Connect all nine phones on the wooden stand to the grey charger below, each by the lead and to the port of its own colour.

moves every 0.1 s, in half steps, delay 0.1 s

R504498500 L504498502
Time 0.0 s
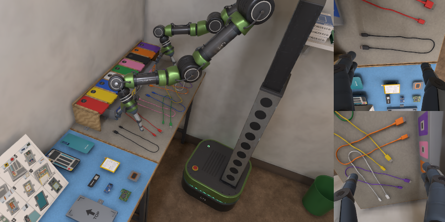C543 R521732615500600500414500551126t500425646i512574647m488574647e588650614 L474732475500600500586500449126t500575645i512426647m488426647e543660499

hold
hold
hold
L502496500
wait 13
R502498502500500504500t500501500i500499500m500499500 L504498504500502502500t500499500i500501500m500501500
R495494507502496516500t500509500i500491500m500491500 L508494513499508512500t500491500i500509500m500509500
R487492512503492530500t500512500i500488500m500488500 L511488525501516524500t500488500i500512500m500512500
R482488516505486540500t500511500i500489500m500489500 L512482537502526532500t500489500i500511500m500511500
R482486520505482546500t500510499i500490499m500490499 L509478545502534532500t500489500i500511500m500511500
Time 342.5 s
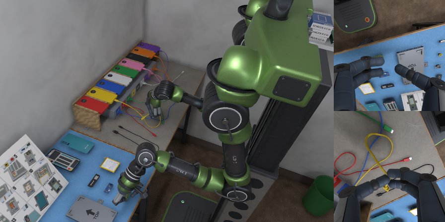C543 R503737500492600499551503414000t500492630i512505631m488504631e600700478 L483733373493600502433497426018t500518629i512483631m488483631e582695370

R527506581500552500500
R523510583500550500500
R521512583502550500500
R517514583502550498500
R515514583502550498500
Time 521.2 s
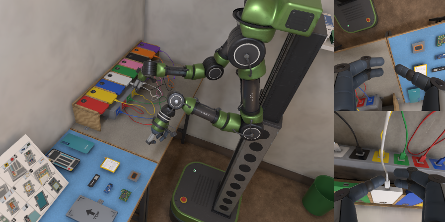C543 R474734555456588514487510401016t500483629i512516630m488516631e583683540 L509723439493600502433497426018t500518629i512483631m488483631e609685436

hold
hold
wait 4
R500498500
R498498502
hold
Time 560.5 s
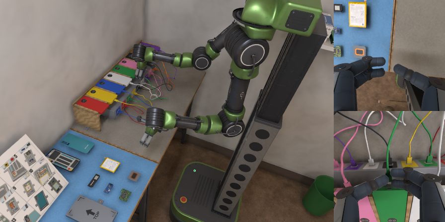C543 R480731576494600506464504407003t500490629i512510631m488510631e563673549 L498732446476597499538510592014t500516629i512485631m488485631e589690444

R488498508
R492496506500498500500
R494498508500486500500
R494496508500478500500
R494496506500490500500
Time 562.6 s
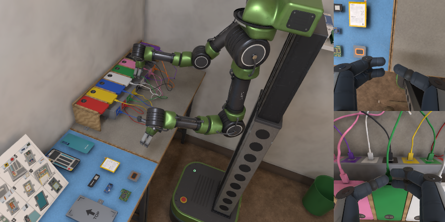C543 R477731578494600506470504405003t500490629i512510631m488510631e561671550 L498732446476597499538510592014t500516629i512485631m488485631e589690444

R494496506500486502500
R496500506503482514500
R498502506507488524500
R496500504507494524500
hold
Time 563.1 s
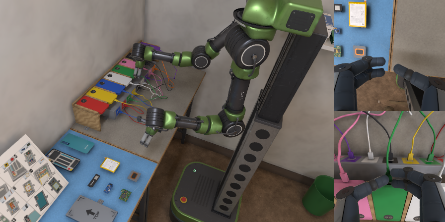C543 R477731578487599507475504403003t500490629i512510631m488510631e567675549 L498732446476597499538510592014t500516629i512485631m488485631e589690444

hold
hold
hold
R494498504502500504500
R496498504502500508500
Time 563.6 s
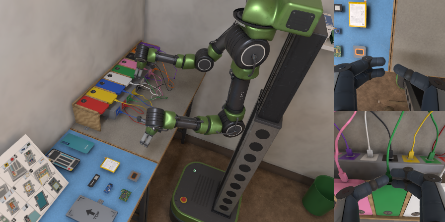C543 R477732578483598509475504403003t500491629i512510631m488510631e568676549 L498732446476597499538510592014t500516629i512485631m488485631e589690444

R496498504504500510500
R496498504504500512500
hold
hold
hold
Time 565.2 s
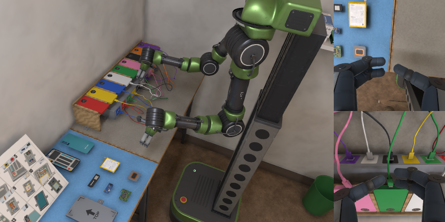C543 R482733577472595510470502405015t500484629i512516631m488516631e578682548 L498732446476597499538510592014t500516629i512485631m488485631e589690444

R522504497
hold
hold
hold
hold
R498498498506488502500
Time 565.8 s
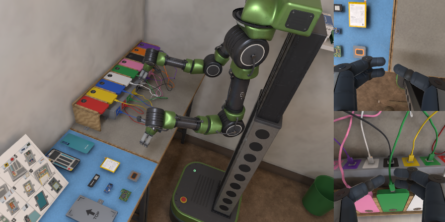C543 R484733577470595511468500405016t500483630i512516631m488516630e582683547 L498732446476597499538510592014t500516629i512485631m488485631e589690444

R494498494510478504500
R490498492514470507500
R490498492514468507500
R492498492510476504500
R494498492
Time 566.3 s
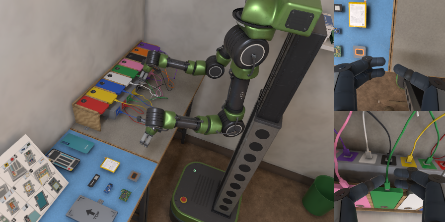C543 R482733575465593512485507401016t500483630i512516631m488516630e585685546 L498732446476597499538510592014t500516629i512485631m488485631e589690444

hold
hold
hold
hold
R502498500
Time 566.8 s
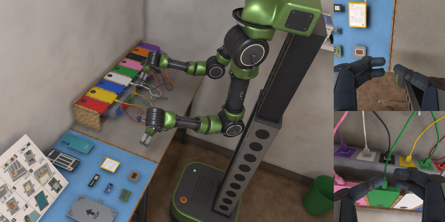C543 R481733575464593512487508401016t500483630i512516631m488516630e586685546 L498732446476597499538510592014t500516629i512485631m488485631e589690444

R500498500
R498498502
R496498504
R494498504
hold
R496498502500500502500
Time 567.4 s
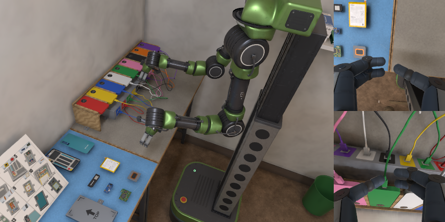C543 R481733575464593512487508401016t500483629i512516631m488516630e585684546 L498732446476597499538510592014t500516629i512485631m488485631e589690444

hold
hold
hold
hold
R496494500498500494500t500499500
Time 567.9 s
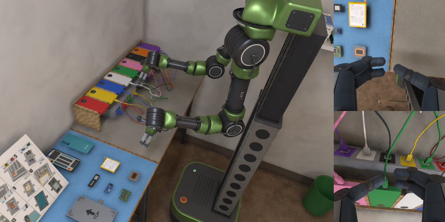C543 R480733575464592512487508401016t500483629i512516631m488516630e585684546 L498732446476597499538510592014t500516629i512485631m488485631e589690444

R496492500497500486500
R496490500495500482500
R496488500495502480500
R494488498495506480500
R494488498495508480500
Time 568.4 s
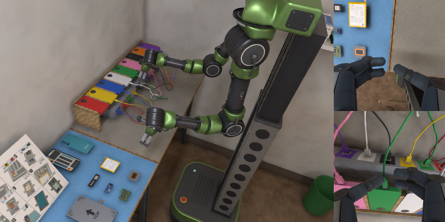C543 R481733575474596510486506401017t500482629i512516631m488516630e578681547 L498732446476597499538510592014t500516629i512485631m488485631e589690444

R492490498495510484500
R492492498496510488500
R492494498498510494500t500501500
R492496496498510496500
R494496498
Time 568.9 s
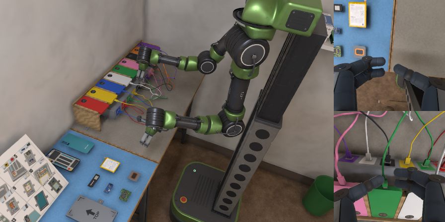C543 R480732575484598509479505402017t500482630i512516631m488516630e571678547 L498732446476597499538510592014t500516629i512485631m488485631e589690444

R494496498500504500500t500502500
hold
hold
hold
hold
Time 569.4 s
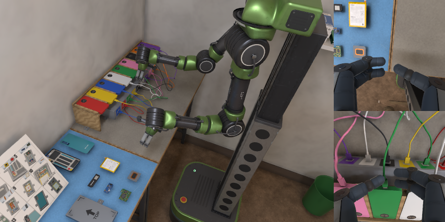C543 R480732574485598509476505403016t500483630i512516631m488516630e570677547 L498732446476597499538510592014t500516629i512485631m488485631e589690444

R492496500
R490496498
R486496497
R484496499
R482496499
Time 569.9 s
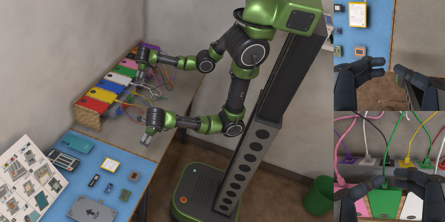C543 R480732574486599509476505403016t500483630i512516631m488516630e570677547 L498732446476597499538510592014t500516629i512485631m488485631e589690444

R478494501
R476494501
R474494501
hold
hold
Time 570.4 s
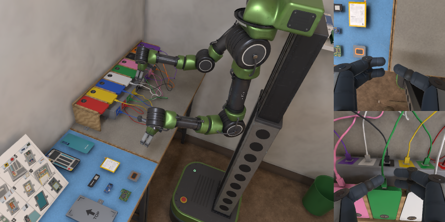C543 R479732574486599509476505403017t500482630i512516631m488516630e568676547 L498732446475597499538510592014t500516629i512485631m488485631e589690444

hold
hold
R494496504500498508500
R508494502502498512500t500497500i500504500m500504501
R514480501t500496500
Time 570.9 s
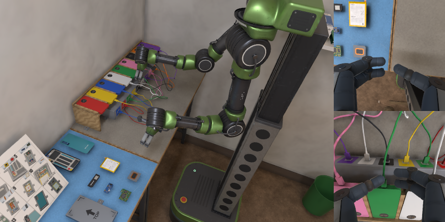C543 R479731574483598509475505403016t500483629i512517631m488516630e570677547 L498732446476597499538510592014t500516629i512485631m488485631e589690444

R522464497t500495500i500503500 L502500504
R547450486m500502500 L511500528500496492500
R575448479500500500500t500499500 L520504561503490482500
R598452490498502498500 L526508595503484470500
R610460512498502494500t500503500i500497500m500497500 L529514621505480464500
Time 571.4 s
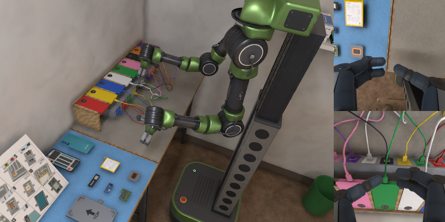C543 R486724572481598510476505403024t500478629i512520631m488520631e581683546 L499733451482598499535508593014t500516629i512485631m488485631e588690443

R608468542496504490500t500504498i500497499m500496499 L529518635505476464500
R601472568495504486500t500503500i500498500m500498500 L527524641505472466500
R595476586495506486500t500505497i500496498m500496498 L525530641507466474500
R590480596496506488500t500500501i500500501m500500501 L523538639505460482500
R586486601496504490500m500501500 L521546637504456490500
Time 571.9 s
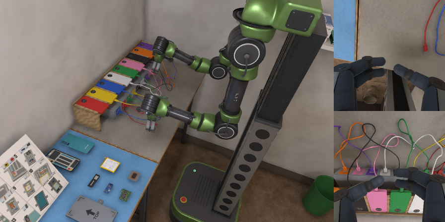C543 R508718583488599507473503404016t500483628i512516630m488516630e593687549 L505738479505600500517499598014t500516629i512485631m488485631e583690440

R582490605498502492500i500501501m500501501 L519556631504454496500
R580494607498502494500 L514572611504460500500
R576498607500502494500 L509584588504470502500
R570502603 L506584556502480502500
R562504594 L503574530
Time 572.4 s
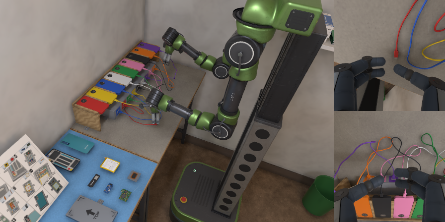C543 R525716607493600505472503404018t500482629i512517631m488517631e599688553 L508753503507600503489498599014t500516629i512485631m488485631e580690440

R551504578 L502548510
R540502562 L500524502
R527500537
hold
hold
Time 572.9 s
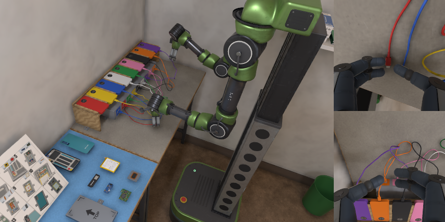C543 R533717619494600505472503404018t500482629i512517631m488517631e601688555 L508759505507600504487497599014t500516629i512485631m488485631e579690441

hold
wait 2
R502500500
L502500498500498500500
L500502496502496500500
L500506494502494500500
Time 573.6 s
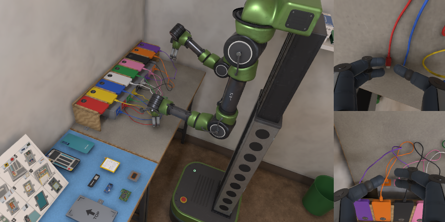C543 R533717619494600506472504404018t500482629i512517631m488517631e601688555 L508760505507600504486497599014t500516629i512485631m488485631e579690441

L500512496
L500516498
L500518498
L502514498
L502508498
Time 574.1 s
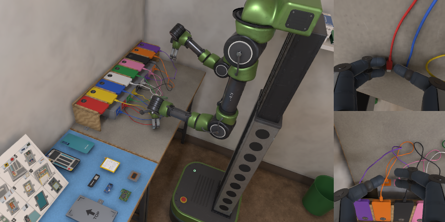C543 R533717619494600506472504404018t500482629i512517631m488517631e601688555 L507763504507600505484496599014t500516629i512485631m488485631e579690441

hold
hold
Lt500495500i500505500m500505500
hold
Lt500495500i500505500m500505500
Lt500495500i500506500m500505500
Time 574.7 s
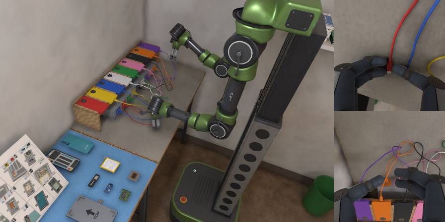C543 R533717619494600506472504404018t500482629i512517631m488517631e601688555 L507763504506600505484496599007t500512629i512488631m488489631e579690441

Lt500501500i500506500m500501500
Lt500497498i500503498m500503498
hold
Lt500495498i500503497m500504498
Lt500495498i500504498
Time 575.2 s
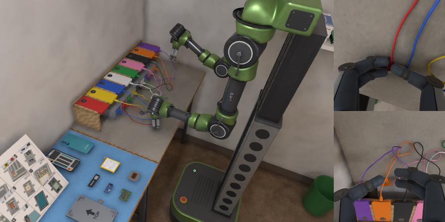C543 R533717619494600506472504404018t500482629i512517631m488517631e601688555 L507763504506600505484496599003t500511629i512491631m488490630e579690441

Lt500494498i500505498m500505498
Lt500494497
Li500506497m500506497
L502498498
L500484494500508500500t500493496i500507496m500507496
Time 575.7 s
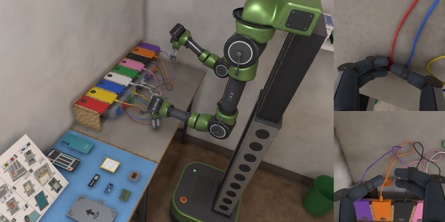C543 R533717619494600506472504404018t500482629i512517631m488517631e601688555 L507763504506600505484496599003t500510629i512490631m488490631e579690441

L498466490500516500500
L495454484500530500500t500491495i500507496m500507496
L493452476500540500500
L491456472500546502500t500490494i500508496m500508496
L491460470500550502500
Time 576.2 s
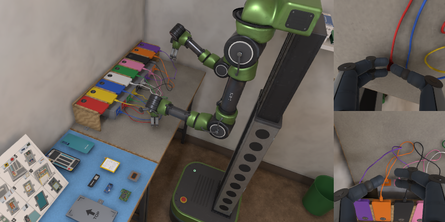C543 R533717619494600506472504404018t500482629i512517631m488517631e601688555 L506756502507600504501496600003t500510629i512490631m488490631e578690442

L489464470498550504500t500489493i500509495m500509495
L487468471498550506500
L485470471498550510500t500488492
R502498498 L485472471497550514500t500488491i500510494m500510494
L483474469499548518500
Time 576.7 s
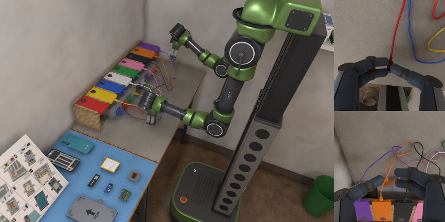C543 R533717619494600506472504404018t500482629i512517631m488517631e601688555 L504749496503600501536498593002t500510629i512490631m488490631e574690443

L483476469499546520500t500487491m500511494
L481476469499544522500
L481476471499544524500t500486490i500511493m500512493
L481478471499542526500
L481478473497542528500t500485489i500512493m500513492
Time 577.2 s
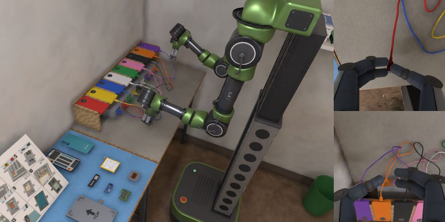C543 R533717619494600506472504404018t500482629i512517631m488517631e601688555 L499744490488599502564506576002t500510629i512490631m488490631e575690443

L481480477495542528500
L481480479493542528500t500484488
L481480481491542526500t500484487i500513492m500514491
L481480481489542526500
L481482483487542526500t500483487i500514492
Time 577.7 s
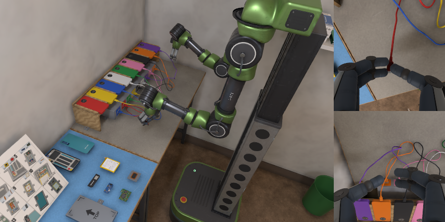C543 R533717619494600506472504404018t500482629i512517631m488517631e601688555 L494740485470595505581523554002t500510629i512490631m488490631e577690442

L483482485485542523500
L482482487485542523500t500482486i500515491m500515490
L482482487483544521500
L482482489483544521500t500481485m500516490
L482482489481542519500
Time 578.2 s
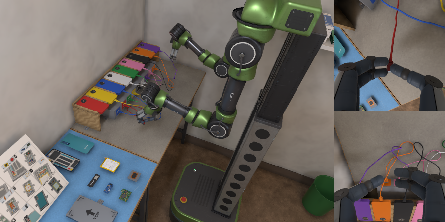C543 R533717619494600506472504404018t500482629i512517631m488517631e601688555 L490737483456590507588541524002t500510629i512490631m488490631e578690442

L482482491481542519500t500480484i500516490m500517489
L482484491479542517500
L482484491479542517500
L484484491479540515500
L490488494486530511500
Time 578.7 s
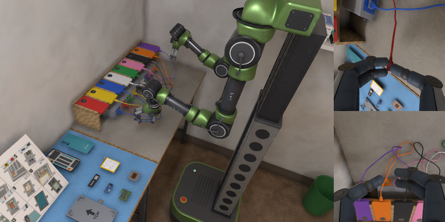C543 R533717619494600506472504404018t500482629i512517631m488517631e601688555 L486733481447584509584554491002t500510629i512490631m488490631e578690442

L496492496
hold
hold
Lt500480483i500517490
hold
